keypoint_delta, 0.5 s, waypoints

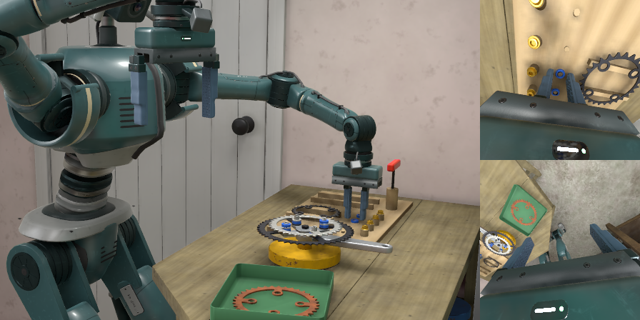R -91 133 996, 0 100 1, -74 0 -67, 110. L 285 456 1616, 0 100 0, -90 0 43, 26. Base. Camera 1339, 0 20 98, 100 -1 0

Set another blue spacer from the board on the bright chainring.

L500508499500501500500501500 B500500500
